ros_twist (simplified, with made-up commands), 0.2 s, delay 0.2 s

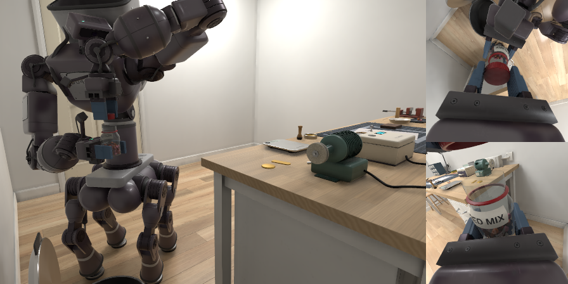R 542 252 815, 19 98 1, 98 -19 -1, 52. L 543 234 920, 0 0 -100, -100 3 0, 44. Camera 1245 645 1005, -97 -13 -22, -13 99 -1

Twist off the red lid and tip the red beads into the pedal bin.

right_twist: {linear: {x: 0.019, y: -0.003, z: -0.252}, angular: {x: -0.14, y: 0.00, z: 0.02}}
right_gripper: {position: 0.042}
left_twist: {linear: {x: 0.000, y: 0.000, z: 0.000}, angular: {x: 0.00, y: 0.00, z: 0.00}}
left_gripper: {position: 0.034}
